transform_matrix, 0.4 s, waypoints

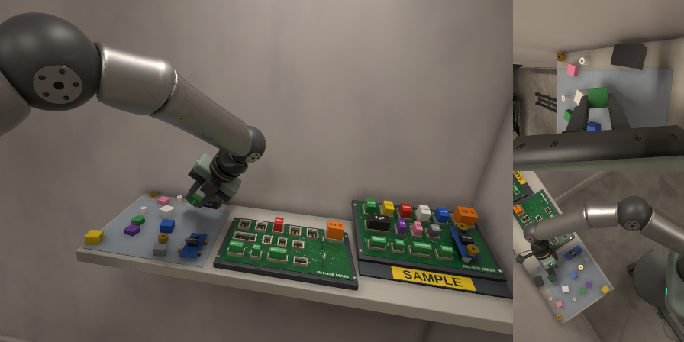R 642 111 52, -22 60 -77, 62 -52 -59, 27. Base. Camera 323 -486 401, 61 70 -37, 77 -63 6
matrix: 0.757 0.615 -0.221 0.642 0.601 -0.523 0.604 0.111 0.256 -0.590 -0.766 0.052; gripper: 0.027
base: 0.000 0.000 0.000

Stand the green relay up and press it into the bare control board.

matrix: 0.977 -0.017 -0.213 0.642 0.147 -0.670 0.728 0.116 -0.155 -0.743 -0.652 0.054; gripper: 0.000
